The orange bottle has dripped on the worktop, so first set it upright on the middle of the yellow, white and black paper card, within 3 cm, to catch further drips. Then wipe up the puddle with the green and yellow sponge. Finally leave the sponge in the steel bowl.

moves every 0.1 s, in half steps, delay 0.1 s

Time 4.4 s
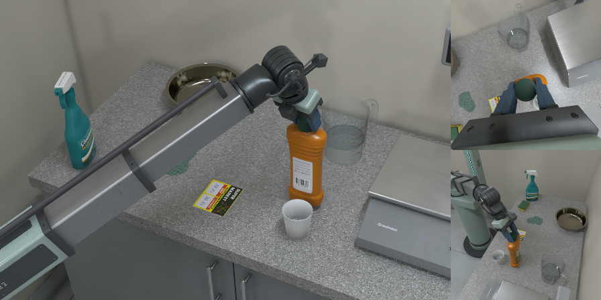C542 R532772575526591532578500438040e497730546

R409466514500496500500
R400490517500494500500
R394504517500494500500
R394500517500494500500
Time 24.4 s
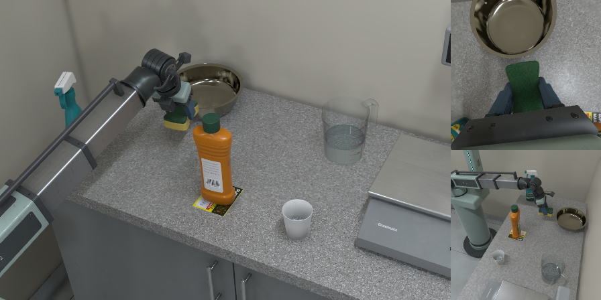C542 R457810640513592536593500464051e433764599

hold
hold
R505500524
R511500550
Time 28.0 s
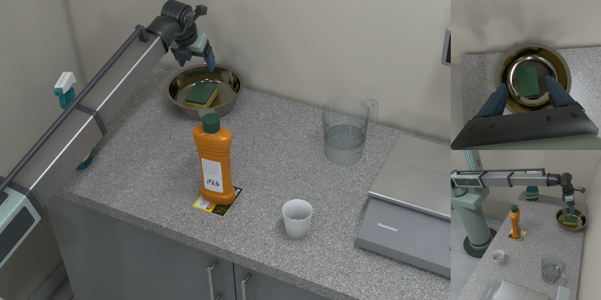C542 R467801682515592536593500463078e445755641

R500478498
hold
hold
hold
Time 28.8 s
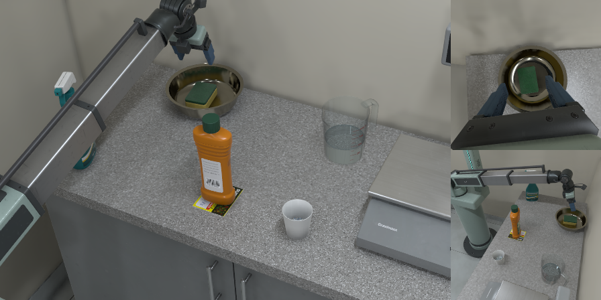C542 R467797682514592536593500463078e445750641

hold
hold
hold
hold
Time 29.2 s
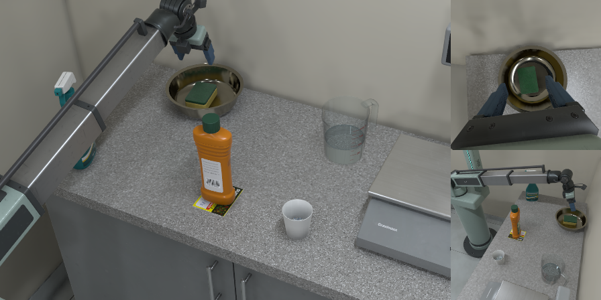C542 R467797682514592536593500463078e445750641

hold
hold
hold
hold
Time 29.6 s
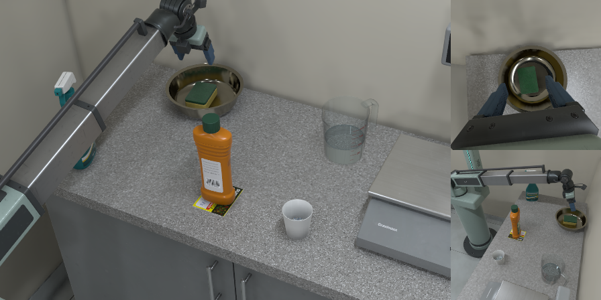C542 R467797682514592536593500463078e445750641

done
